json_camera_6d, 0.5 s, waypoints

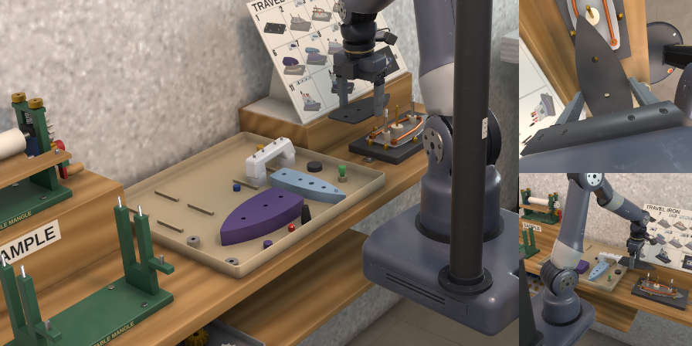R 223 -147 1906, 8 90 43, 74 24 -63, 83. Base. Camera 850, -8 -90 -44
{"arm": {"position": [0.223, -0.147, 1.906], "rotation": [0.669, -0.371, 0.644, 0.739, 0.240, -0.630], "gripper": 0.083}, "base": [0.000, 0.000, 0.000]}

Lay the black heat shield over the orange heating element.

{"arm": {"position": [0.316, -0.198, 1.979], "rotation": [0.670, -0.371, 0.643, 0.738, 0.240, -0.630], "gripper": 0.074}, "base": [0.000, 0.000, 0.000]}
